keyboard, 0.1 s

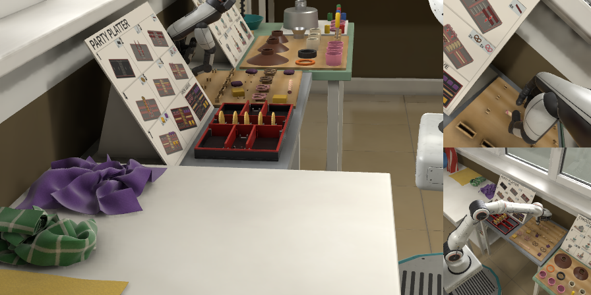R -103 486 1817, 0 100 0, -100 0 7, 5, tips 24 48 155, 25 85 157, 9 62 105, -14 57 94, -30 56 85. Base. Camera 1266, -1 35 94, 100 4 0

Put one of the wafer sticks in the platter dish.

> f10
